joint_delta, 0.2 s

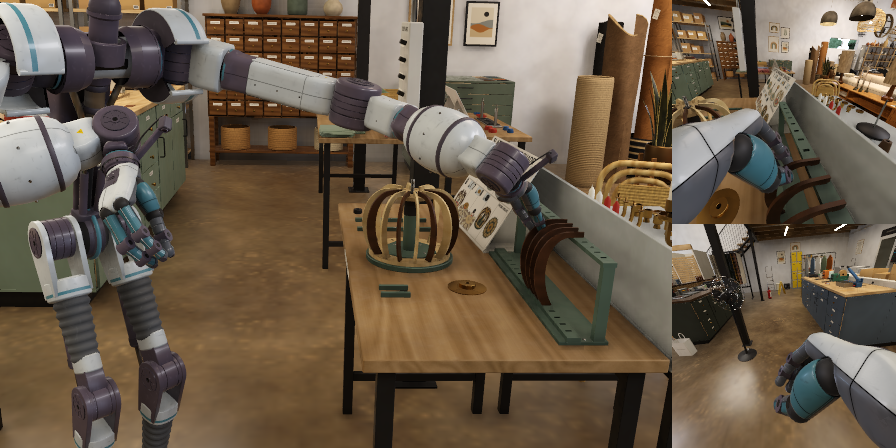R joints 61 55 -58 137 18 -104 136, 607 -225 1063, 53 25 -81, 44 -90 0, 15, tips 21 40 154, 33 75 155, 9 75 155. L joints 91 34 -86 42 36 -101 158, 870 613 998, 32 48 -81, 75 -65 -9, 0, tips 22 -46 154, 31 -67 154, 6 -68 153. Torso joints 531. Base. Camera 1552 -808 1437, -65 70 -29, 73 69 2

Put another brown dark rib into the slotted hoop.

R500500500500500500500499t500500500i500500500 L501500501499500499498499t501486496i500506498m500506496 B500500500
